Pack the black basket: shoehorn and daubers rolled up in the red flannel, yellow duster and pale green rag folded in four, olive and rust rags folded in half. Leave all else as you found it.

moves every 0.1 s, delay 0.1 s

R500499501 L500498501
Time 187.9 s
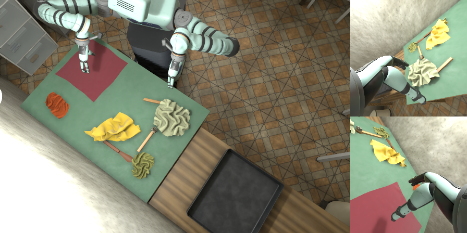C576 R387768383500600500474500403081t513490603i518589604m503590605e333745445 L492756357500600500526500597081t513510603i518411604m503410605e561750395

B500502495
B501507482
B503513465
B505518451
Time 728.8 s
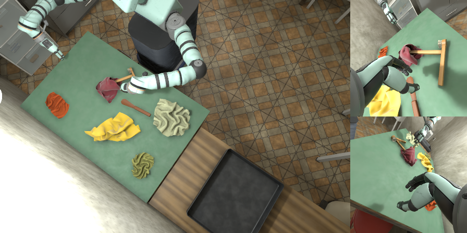C576 R334790408500600500570500429040t513513605i518566605m503566605e329772490 L434791355509600502595492471034t513484605i518438606m504437605e521752366

L493497517500516504500e490501496
L493497516500515504500
L493498516500515504500
L493500516500516504500
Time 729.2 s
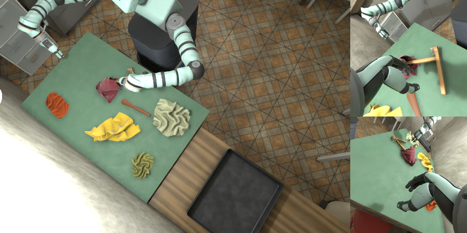C576 R334790408500600500570500429040t513513605i518566605m503566605e329772490 L431791362504600500586497449034t513484605i518438606m504437605e518753365

L493501516500516503500
L493502516501515502500
L492504516501515502500
L492506515501516502500
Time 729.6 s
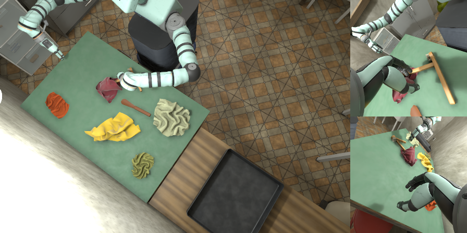C576 R334790408500600500570500429040t513513605i518566605m503566605e329772490 L427792369500600501571501430034t513484605i518438606m504437605e513755363

L492507515502516501500
L493507515502516501500
L493507515501515501500
L493507514501514501500
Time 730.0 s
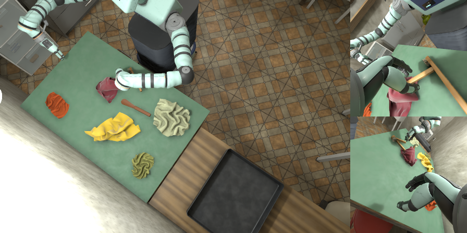C576 R334790408500600500570500429040t513513605i518566605m503566605e329772490 L423796376498600503552504414034t513484605i518438606m504437605e505759362

L496504508501509501500e487503499
hold
hold
L501499501
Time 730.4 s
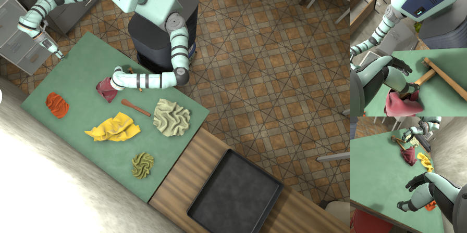C576 R334790408500600500570500429040t513513605i518566605m503566605e329772490 L422797378498600504542505409034t513484605i518438606m504437605e502759361

L501500501
L502504503496499503500
L502509504492499505500
L503511504490499506500
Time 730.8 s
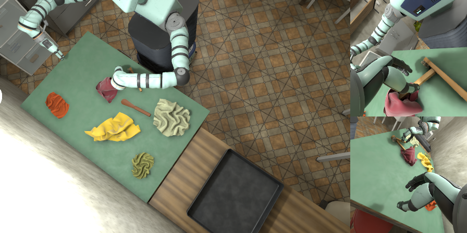C576 R334790408500600500570500429040t513513605i518566605m503566605e329772490 L422799379495600500543502410034t513484605i518438606m504437605e504760361

L503511504490499506500
L502511503493499503500
L501511502495500501500
L501511502497500500500
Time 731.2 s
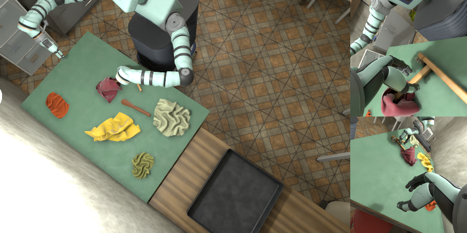C576 R334790408500600500570500429040t513513605i518566605m503566605e329772490 L422805380489599488544494410034t513484605i518438606m504437605e507762361

L501508501498499499500
L501503501
hold
hold
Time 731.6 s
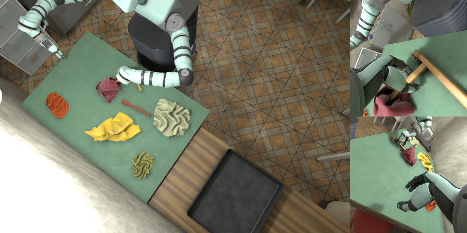C576 R334790408500600500570500429040t513513605i518566605m503566605e329772490 L422808380490598485544491411034t513484605i518438606m504437605e507762361

hold
Lt500494500i500507500m500505500
hold
Lt500494500i500507500m500505500
Lt500495499i500507499m500505500
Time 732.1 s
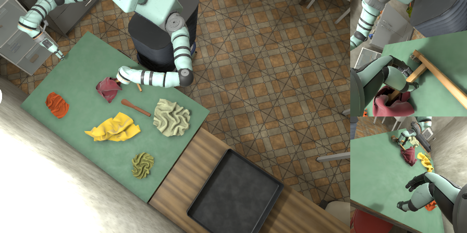C576 R334790408500600500570500429040t513513605i518566605m503566605e329772490 L422808380490598485544491411023t513479605i518444606m504442605e507762361

Lt500495500i500507500m500505500
Li500506500m500505500
Lt500497500i500506500m500505500
Lt500501500i500501499m500505500
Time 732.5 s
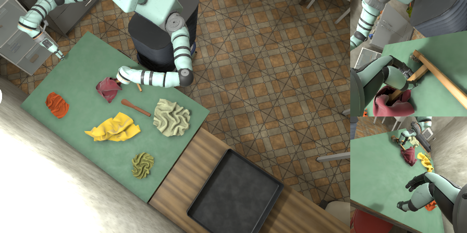C576 R334790408500600500570500429040t513513605i518566605m503566605e329772490 L422808380490598485544491411014t513476605i518450606m504448605e507762361

Lm500505500
Lt500496499i500504499m499500500
Lt501486496i499510497m500501498
Lt502477492i499515495m500504497
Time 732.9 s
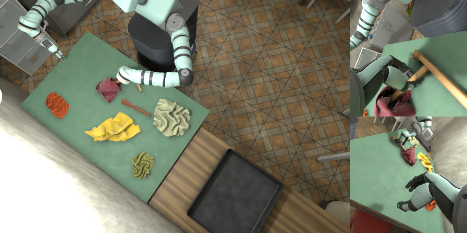C576 R334790408500600500570500429040t513513605i518566605m503566605e329772490 L422808380490598485544491411013t513476605i518451606m503450605e507762361

Lt503473489i498518492m500508496
Lt503475490
hold
hold
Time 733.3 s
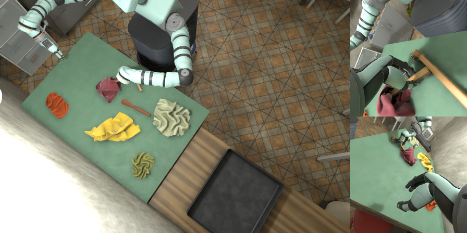C576 R334790408500600500570500429040t513513605i518566605m503566605e329772490 L422808380490598485544491411010t511475604i524455605m503450605e507762361

Lt505474490
hold
Lt507474490i492515493
hold
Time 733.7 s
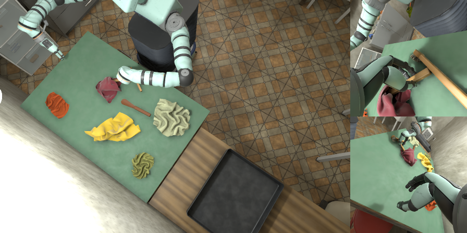C576 R334790408500600500570500429040t513513605i518566605m503566605e329772490 L422808380490598485544491411010t511475605i523455605m503450605e507762361

hold
Lt508474490i496517492
hold
hold
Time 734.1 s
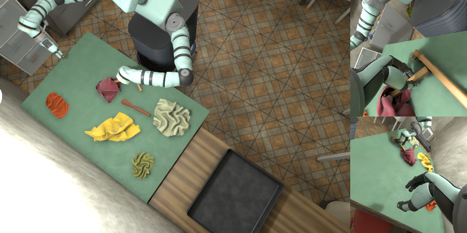C576 R334790408500600500570500429040t513513605i518566605m503566605e329772490 L422808380490598485544491411011t511475605i519453606m503450605e507762361

hold
L502495501501500499500
L503490502501500498500
L505487502501500497500
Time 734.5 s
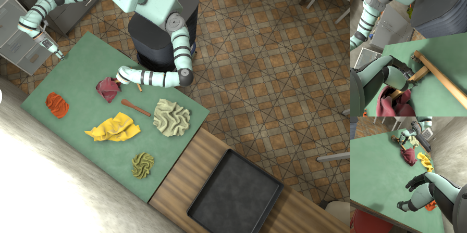C576 R334790408500600500570500429040t513513605i518566605m503566605e329772490 L423806380491599486544491411010t513475605i519453606m503451604e507761361

L507486503502500496500
L509488505502500496500
L511491506501500497500t506474489i497519491m501505498
L512493506501500498500
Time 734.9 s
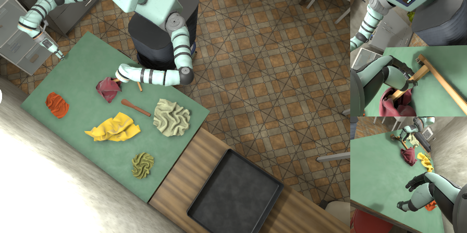C576 R334790408500600500570500429040t513513605i518566605m503566605e329772490 L427802382497599488544491411010t513475605i519453606m503451604e508758362

L513494507
L514494507501500499500
L514494507501500498500
L513494507501500498500
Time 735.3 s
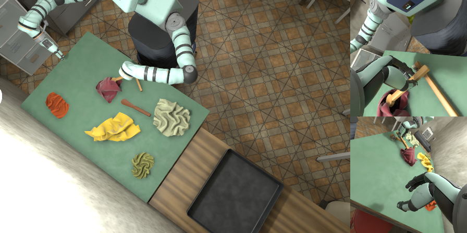C576 R334790408500600500570500429040t513513605i518566605m503566605e329772490 L432800385499599490544491410010t513475605i520452606m504451605e513757363

L512495506501500498500
L508496504
Li497520490
hold
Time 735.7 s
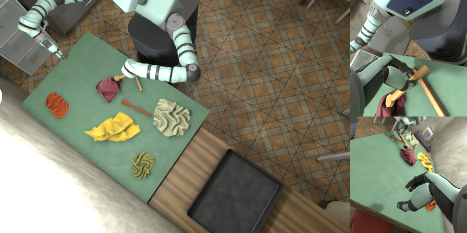C576 R334790408500600500570500429040t513513605i518566605m503566605e329772490 L436799386501600490543491410010t513475605i519452606m504451605e515756364

hold
L501499501i500519491
L501498500500499500500
L502495495501494501500t502475490m500503499
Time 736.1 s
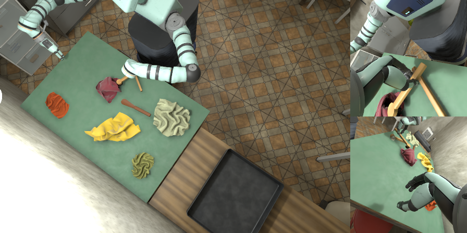C576 R334790408500600500570500429040t513513605i518566605m503566605e329772490 L436799386501600491544491411009t517474604i515451606m504452604e516756364

L502492490502487502500
L502491487502484502500t500476491e513496504
L502490487502484502500e513494505
L502491487503484502500
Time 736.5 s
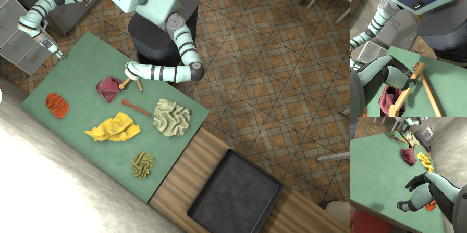C576 R334790408500600500570500429040t513513605i518566605m503566605e329772490 L436795380499600494565496424010t516474605i515451606m503452605e521754366

L503492488502485503500t499476490
L503494489501485503500
L502495490501484503500
L501497491501484503500
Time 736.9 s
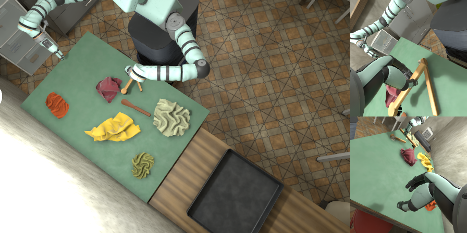C576 R334790408500600500570500429040t513513605i518566605m503566605e329772490 L437793376497600496579500439010t514474605i515451606m503451605e528753369

L501497493500484503500
L502497494499484503500
L502498493499484503500t500477491i501521491
L502498493499484503500
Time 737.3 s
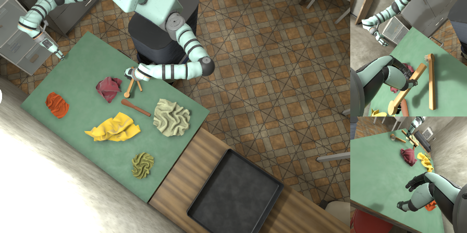C576 R334790408500600500570500429040t513513605i518566605m503566605e329772490 L437793372493600495592504461010t514474604i516451606m503451605e533752371

L501498494500485503500
L501498493500485503500i498521490m501507497
L501499493499484503500
L502499493499484503500
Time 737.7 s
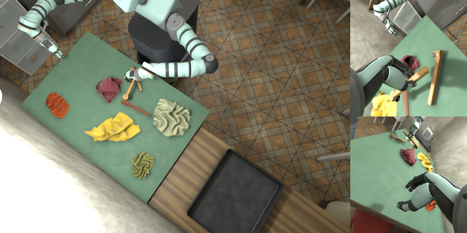C576 R334790408500600500570500429040t513513605i518566605m503566605e329772490 L437793368491599492598508484010t510474604i519453606m504449606e537752374

L502499494499484503500t506476491i498519491
L501499494499484503500
L501499493500484503500
L501499493500484503500
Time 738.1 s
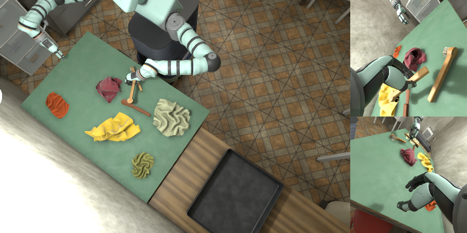C576 R334790408500600500570500429040t513513605i518566605m503566605e329772490 L438793365489599490599512508010t510474605i516453606m505450605e539751375

L501498493499484503500
L501498493499484503500t507475490i501519491m499506497
L502499493499484503500
L502500494499484502500
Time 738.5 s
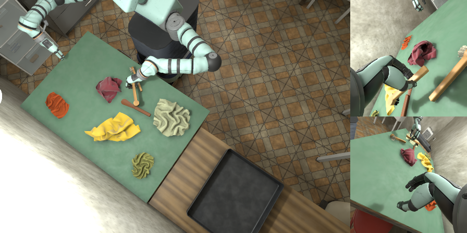C576 R334790408500600500570500429040t513513605i518566605m503566605e329772490 L438793361487598486593517532010t512475605i515452606m504451605e540751376

L501499494499484502500
L501499494500484503500
L501500494500484503500t503475490m501503499
L501500495499484503500
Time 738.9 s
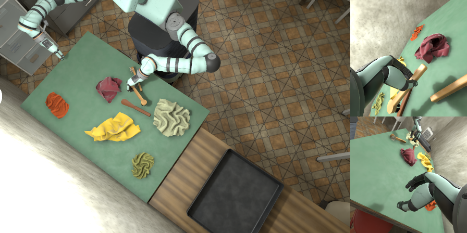C576 R334790408500600500570500429040t513513605i518566605m503566605e329772490 L438794358487598482582520554010t513475605i515452606m503452605e538752374

L501501496499485503500e489498495
L501502496499485502500e487499493
L501502495499485502500
L501509495499487502500
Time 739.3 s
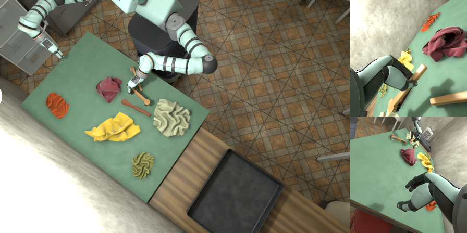C576 R334790408500600500570500429040t513513605i518566605m503566605e329772490 L438795355488597478566524571010t513475605i515452606m504451605e534752372

L501517495499491500500
L501519496499494499500
L501517498499496499500
L501514500500497500500t502475490i502520490
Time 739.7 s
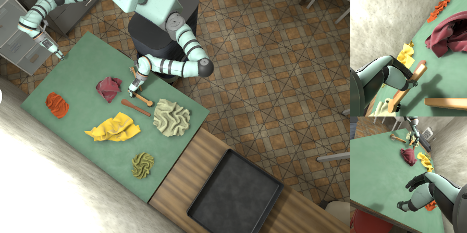C576 R334790408500600500570500429040t513513605i518566605m503566605e329772490 L439803353491597476559525577010t513475605i515452606m504451605e530755369

L502510501500498500500
hold
hold
L500499500
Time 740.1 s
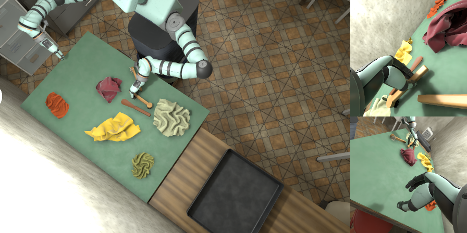C576 R334790408500600500570500429040t513513605i518566605m503566605e329772490 L439806353491597476557525578010t511474605i516452606m504450605e529756369

hold
Lt503481494i500515494
Lt501494498i500505498m500501499
Lt500501500i500499500m500499500
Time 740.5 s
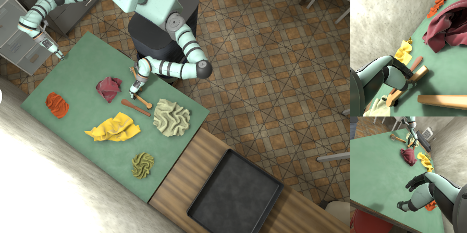C576 R334790408500600500570500429040t513513605i518566605m503566605e329772490 L439807353491597476557525578011t511475605i516452606m504450605e529756369

Lt500501500i500499500
Lt500501500i500498500m500498500
Lt500502500i500498500m500497500
Lt501505499i500493499m500494500
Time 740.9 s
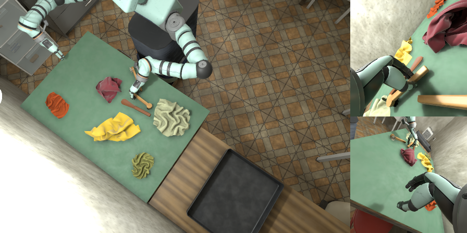C576 R334790408500600500570500429040t513513605i518566605m503566605e329772490 L439807353491597476557525578016t511477605i516449606m504448605e529756369

Lt501509499i501488499m500489500
Lt502510500i501486500m500488500
Lt501507500m499491500
Lt501503500i501495500
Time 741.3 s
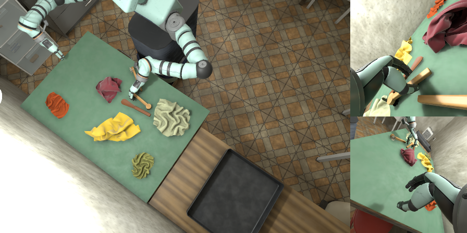C576 R334790408500600500570500429040t513513605i518566605m503566605e329772490 L439807353491597476557525578038t512487604i517436605m504436605e529756369

hold
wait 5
L501496501
L501493501
L500485500504501499500
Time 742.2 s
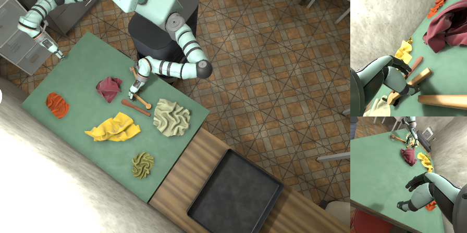C576 R334790408500600500570500429040t513513605i518566605m503566605e329772490 L439806353491597476557525578041t512487604i518434605m503434605e530756369

L499477498507503497500
L498476495507506496500
L497479493507510497500
L496484492506513497500
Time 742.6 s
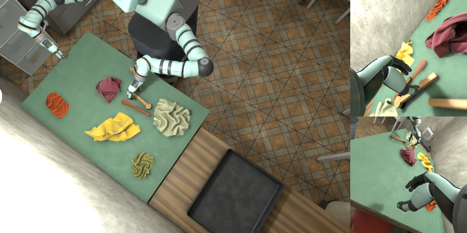C576 R334790408500600500570500429040t513513605i518566605m503566605e329772490 L438798352494599486564515576041t513487604i518434605m503434605e531752370

L496488492504515498500
L496491491503516498500
L496492489503516498500
L495492490503516497500
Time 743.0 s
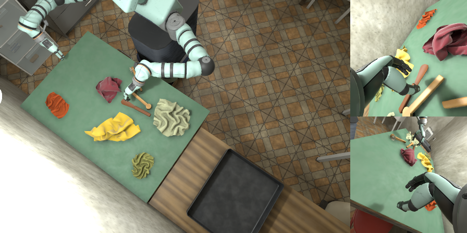C576 R334790408500600500570500429040t513513605i518566605m503566605e329772490 L436793348496600493580507560041t513487604i518434605m503434605e531752370

L495493490503516497500
L495493490503516498500e488500495
L496492490502514498500
L497494495501509499500
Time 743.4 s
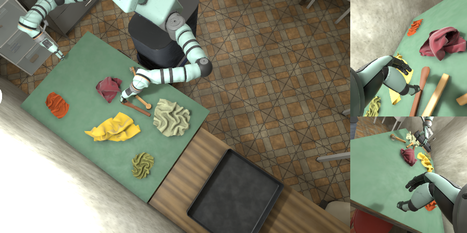C576 R334790408500600500570500429040t513513605i518566605m503566605e329772490 L434791343499600499592501539041t513487604i518434605m503434605e527752369

hold
L501498501
hold
L500499501500501500500
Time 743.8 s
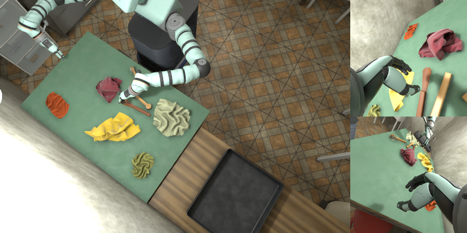C576 R334790408500600500570500429040t513513605i518566605m503566605e329772490 L433790342500600500594500534041t513487604i518434605m503434605e527752368

L493500502500507500500
L486500503500513500500
L483500504500516500500
L482500505499516500500
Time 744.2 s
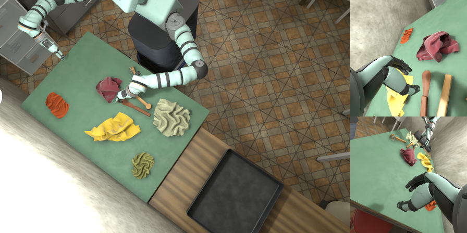C576 R334790408500600500570500429040t513513605i518566605m503566605e329772490 L428790343500600500598500518041t513487604i518434605m503434605e522754366

L483501505499516500500
L483501505500516500500
L483500505500516501500
L483500505500516501500
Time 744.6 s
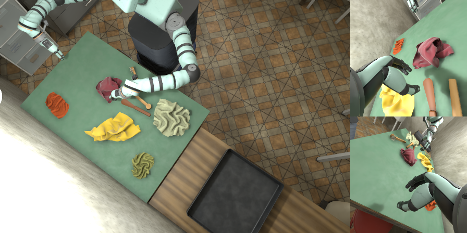C576 R334790408500600500570500429040t513513605i518566605m503566605e329772490 L420791345500600500600500493041t513487604i518434605m503434605e513757363

L483500504500516500500
L483501504500516500500
L483501505499516500500
L483502505499516500500
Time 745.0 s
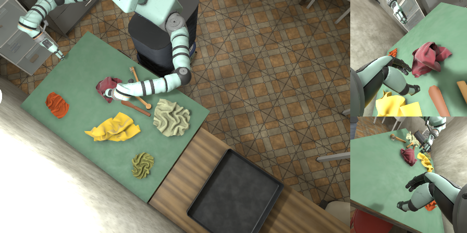C576 R334790408500600500570500429040t513513605i518566605m503566605e329772490 L412792346500600500595500469041t513487604i518434605m503434605e501760361

L483506505500516500500
L483510506500516500500e470508501
L483513506499516501500
L483515506499516501500
